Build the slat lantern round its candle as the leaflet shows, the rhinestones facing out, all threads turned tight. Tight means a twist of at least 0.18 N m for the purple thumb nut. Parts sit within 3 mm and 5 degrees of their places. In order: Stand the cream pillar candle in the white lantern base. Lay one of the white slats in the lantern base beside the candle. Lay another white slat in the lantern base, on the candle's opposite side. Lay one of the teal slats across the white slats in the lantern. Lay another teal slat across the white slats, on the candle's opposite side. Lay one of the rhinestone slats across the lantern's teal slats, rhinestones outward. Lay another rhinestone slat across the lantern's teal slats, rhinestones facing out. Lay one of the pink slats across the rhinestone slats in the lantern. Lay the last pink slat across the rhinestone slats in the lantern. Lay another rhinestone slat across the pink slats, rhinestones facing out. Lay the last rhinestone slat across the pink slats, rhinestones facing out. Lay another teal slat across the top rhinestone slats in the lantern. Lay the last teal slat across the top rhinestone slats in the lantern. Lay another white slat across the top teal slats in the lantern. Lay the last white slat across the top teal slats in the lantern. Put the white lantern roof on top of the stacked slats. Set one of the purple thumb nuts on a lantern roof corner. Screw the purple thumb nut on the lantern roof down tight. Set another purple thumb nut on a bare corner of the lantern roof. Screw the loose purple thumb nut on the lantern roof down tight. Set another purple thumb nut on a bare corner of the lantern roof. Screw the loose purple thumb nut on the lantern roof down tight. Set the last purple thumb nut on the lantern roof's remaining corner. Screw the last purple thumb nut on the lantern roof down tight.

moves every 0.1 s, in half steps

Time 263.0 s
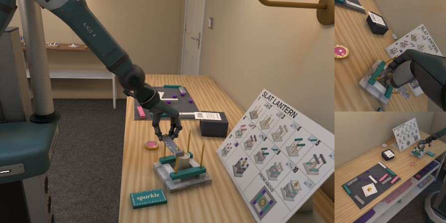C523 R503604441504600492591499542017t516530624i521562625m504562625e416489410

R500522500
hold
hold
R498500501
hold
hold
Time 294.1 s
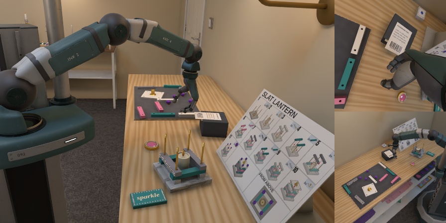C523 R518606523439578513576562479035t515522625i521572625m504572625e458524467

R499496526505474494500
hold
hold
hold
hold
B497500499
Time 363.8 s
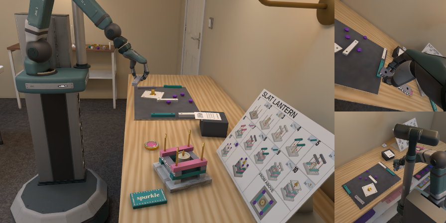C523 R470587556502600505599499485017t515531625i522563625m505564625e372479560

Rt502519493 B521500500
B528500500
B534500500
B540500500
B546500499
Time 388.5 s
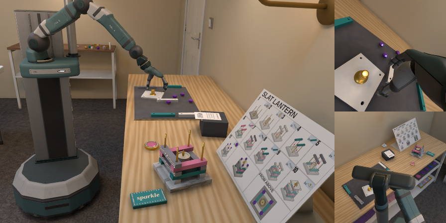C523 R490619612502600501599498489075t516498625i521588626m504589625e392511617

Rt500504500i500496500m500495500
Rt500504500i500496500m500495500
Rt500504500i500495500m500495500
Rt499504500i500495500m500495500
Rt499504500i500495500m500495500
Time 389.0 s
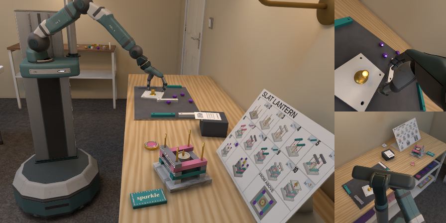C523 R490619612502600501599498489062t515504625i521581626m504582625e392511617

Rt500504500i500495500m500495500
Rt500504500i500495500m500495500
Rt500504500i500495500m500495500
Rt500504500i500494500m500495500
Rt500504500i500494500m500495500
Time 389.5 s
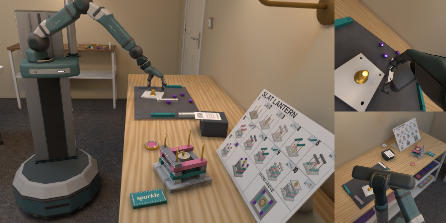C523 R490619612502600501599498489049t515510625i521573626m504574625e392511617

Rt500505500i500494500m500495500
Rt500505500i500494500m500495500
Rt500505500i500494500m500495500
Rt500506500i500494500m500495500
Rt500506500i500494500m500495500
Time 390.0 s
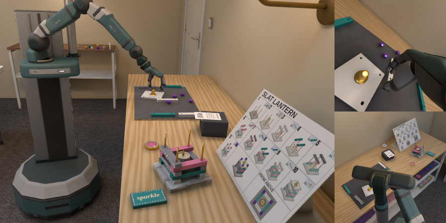C523 R490619612502600501599498489033t515517625i521564626m504566626e392511617

Rt500506500i500494500m500494500
Rt500506500i500494500m500494500
Rt500506500i500494500m500494500
Rt500507500i500494500m500494500
Rt500507500i500493500m500494500
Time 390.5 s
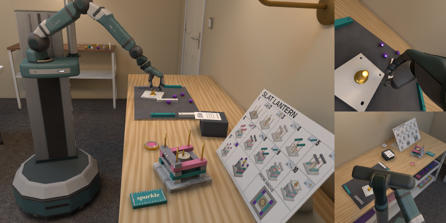C523 R490619612502600501599498489015t515526625i521555626m504557626e392511617

Rt500507500m500494500
Rt500507499m500495499
R498496501t500502500i500505500m500507500
R496480508t500488499i500522500m500520500
R492462520500496500500t500475500i500531500m500531500
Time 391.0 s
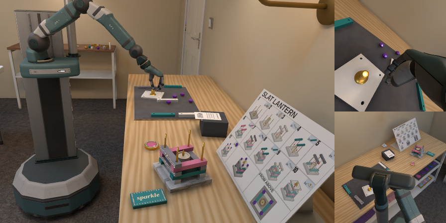C523 R490617613502600501599498490013t515531624i521557626m504560626e391509618

R481470553500490500500t500466500i500538500m500531501
R470490582500486500500t500467499i500540497m500538498
R464506604500482500500t500467493i500538489m500536492
R459516615500480500500t500476491m500525492
R461518614501480502500t500484492m500515493
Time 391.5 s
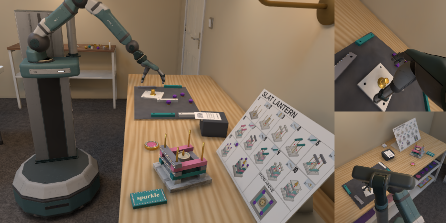C523 R482615635503600501600497503096t515482620i521615619m504613620e386504626

R463518607501482502500t498492495i500505497
R468516594500482500500t500497497
R472516581500484500500t500499499
R479524559500490500500
R487530536501494502500
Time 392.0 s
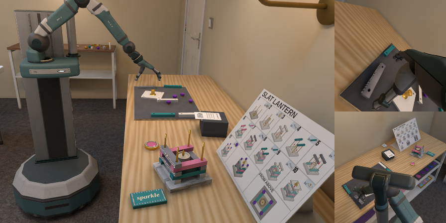C523 R474620657502600501598498518096t515475615i521620616m504620617e385504636

R494520519
R499506508502500499500
hold
hold
R500522500
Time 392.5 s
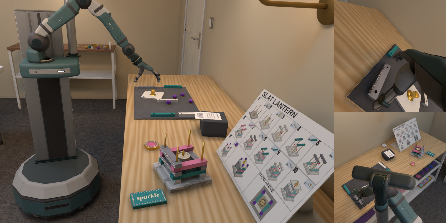C523 R473623660502600502598498519096t515474615i521620616m504620617e386506637

R502542499
R502546499
R499536498
R499518498
hold
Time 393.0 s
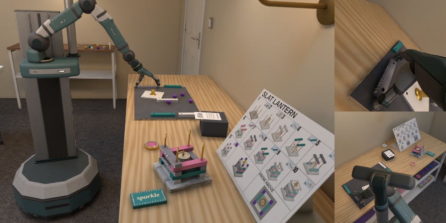C523 R473632659502600502598498519096t515474615i521620616m504620617e391511638

R500500500
hold
Rt500502502i500495504m500495504
Rt500505503
Ri500494504m500494504
Ri500492504m500494503
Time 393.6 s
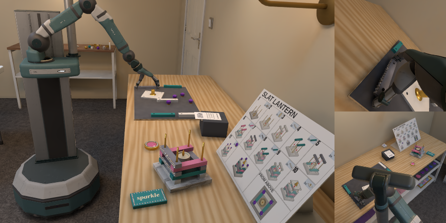C523 R473632659502600502598498519096t515478618i521615620m504614621e391511638

Rt500502501i500494503m500494503
Rt500497498i500498501m500494503
Rt500501500i500497501m500500499
Rt500506502i500495501m500500499
Rt500511504i500493502m500499499
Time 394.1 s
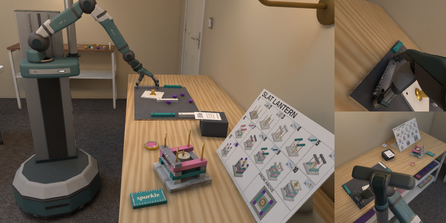C523 R473632659502600502598497519096t515479618i521612621m504612622e391511638

Rt500510504i500493503m500497501
Ri500492503m500496501
Rt499506502m500495501
Ri500491503
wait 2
R500490500
R500480500
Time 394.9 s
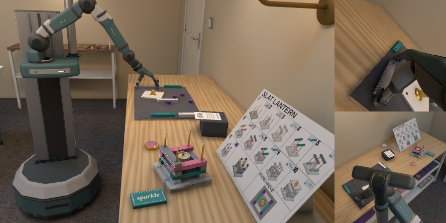C523 R473632659502600502598498519096t515481619i521612621m504612622e391511638

R500476500
R499478498
R500486500
hold
hold
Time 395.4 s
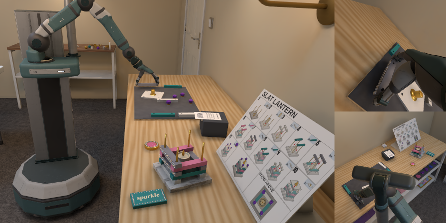C523 R473627659502600502598498519096t515481619i521612621m504612622e389508637

hold
R503476493
R509454481500504500500
R523456449500510500500
R538472419500516500500
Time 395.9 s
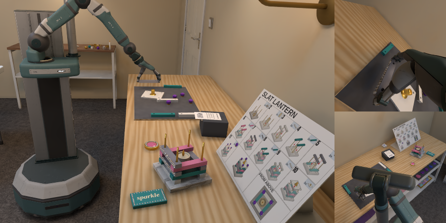C523 R477620652502600502599498514096t515481619i521612621m504612622e386505635

R548488395501520502500
R549496382501524502500
R544500375500524500500
R537500373499522498500
R530500370499522498500
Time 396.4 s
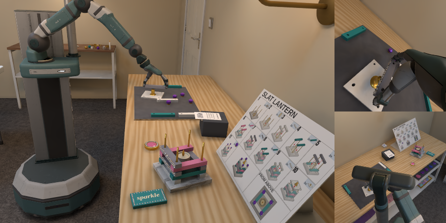C523 R489619621502600502600498493096t515481619i521612621m504612622e391509622

R526498368500522500500
R522500369500522500500t499505501i499490503m501495501
R515500369502522499500
R508500367502522499500
R505498366499522498500
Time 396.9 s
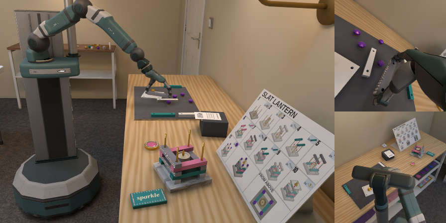C523 R493619586502600503596499472096t515481619i521612621m504611622e393515608

R499500368499522498500
R494500367500522500500
R486498367500522500500
R482500368499520498500
R476500370499520498500
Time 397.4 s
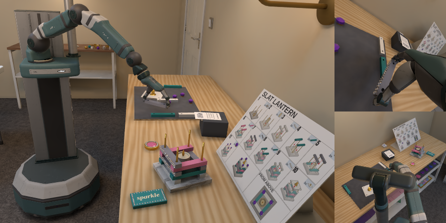C523 R491619551503600502589498454096t515481619i521612621m504611622e393522593

R473500372500520500500
R469500374500520500500
R467504381500518500500
R467518398500516500500
R472536419499514498500
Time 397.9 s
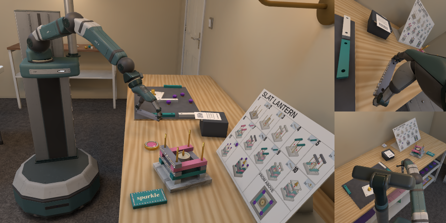C523 R483621521503600503579499439096t515481619i521612621m504611622e390531580

R481550450499508498500
R491554477
R496546491
R498536497
R499520498
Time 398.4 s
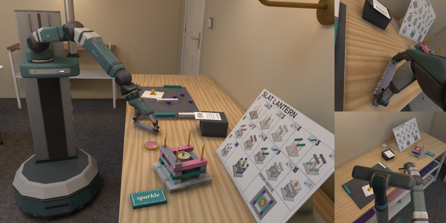C523 R481634516504600502578499437096t515481619i521612621m504611622e391540576

hold
hold
Rt499503501i500493503m500496501
Rt500501500i500498501m500499500
Rt500499499i500501499m500501499
Rt500497498i500503498m500503498
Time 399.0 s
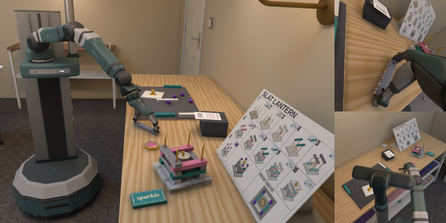C523 R481634516504600502578498437096t515479618i521613620m504613622e391541575

Rt501495497i500505496m500505496
Rt500494496i500507495m500508494
Rt500496498m500507496
Ri500503498m500504498
hold
hold
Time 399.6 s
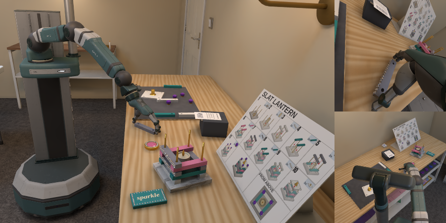C523 R481634516504600502578498437096t515473614i522620615m504621616e391541575

R497476507t500508505i500489508m500488508
R497454517t500513508
R494446543500496500500i500486508m500487507
R491454573500492500500i500483505m500487503
R487458595500488500500t500513503i500486503m500488501
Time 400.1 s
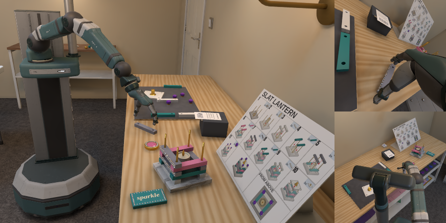C523 R480624525504600502580498440096t515485622i521605624m504606625e389528580

R486462608501486502500t500514502m500488500
R485464614501486502500t500510501i500488500m500487500
R485466614501484502500t500502500i500488500m500487500
R488468607501484502500t500506500i500489500m500488500
R489470599501486502500t500513500i500489500m500488500
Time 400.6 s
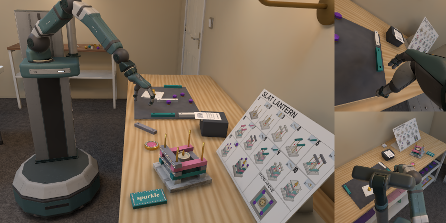C523 R476614554504600502587498451072t516498624i521585626m504585625e384509594

R491474587501488502500i500488500m500488500
R493478573500490500500t500512500i500490500m500490500
R497486544500494500500t500512500m500495500
Rt500511500i500497500m500497500
Rt500501500i500497499
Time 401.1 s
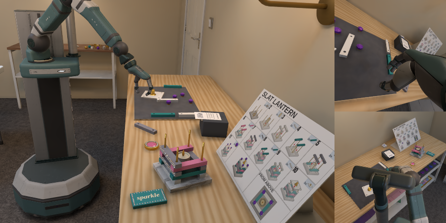C523 R474609568504600503591498458039t515518624i521572626m505573625e381503601

Rt500503500i500495499m500497500
R500500503t499500500i500499500m499500500
Rt500505499i500498500m500499500
Rt500502500i500502500m500501500 B502500496
Rt500502500i500502500 B509500484
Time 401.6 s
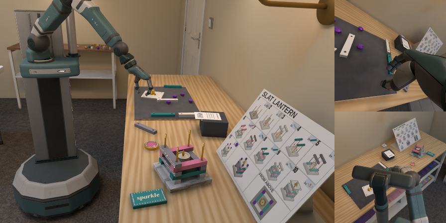C523 R474610568503600503591498458034t515521624i521569625m504571625e381503601

B519499466
R500502493 B528499450
B534498440
R499500498 B537498435
B536498435
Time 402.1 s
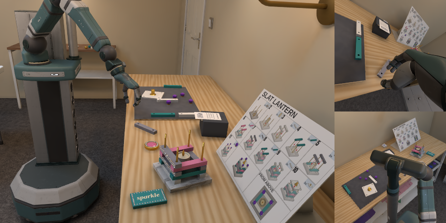C523 R462610525504600502581498442035t515522624i521571625m504572625e376503575

B533498442
R500498503 B527499452
B519499468
R501498504500500500500 B509500484
R502498506 B504500497
